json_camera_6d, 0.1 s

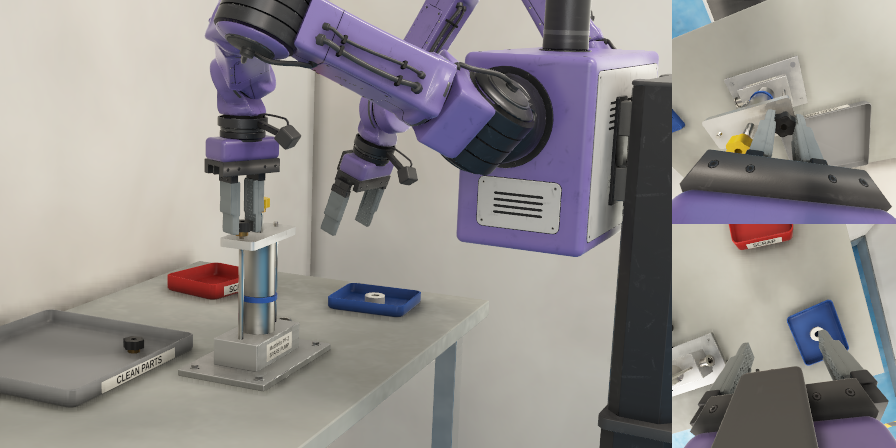R 20 -4 1910, -31 88 37, 57 -14 81, 94. L -133 0 1579, -2 98 19, -78 10 -61, 26. Base. Camera 1348, 3 -98 -19
{"right": {"position": [0.020, -0.004, 1.910], "rotation": [-0.764, -0.460, 0.452, 0.567, -0.143, 0.811], "gripper": 0.094}, "left": {"position": [-0.133, 0.000, 1.579], "rotation": [0.620, 0.167, -0.766, -0.784, 0.102, -0.612], "gripper": 0.026}, "base": [0.000, 0.000, 0.000]}

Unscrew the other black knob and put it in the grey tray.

{"right": {"position": [0.019, -0.004, 1.910], "rotation": [-0.764, -0.459, 0.452, 0.566, -0.144, 0.811], "gripper": 0.094}, "left": {"position": [-0.133, 0.000, 1.579], "rotation": [0.958, 0.080, -0.277, -0.287, 0.180, -0.941], "gripper": 0.000}, "base": [0.000, 0.000, 0.000]}
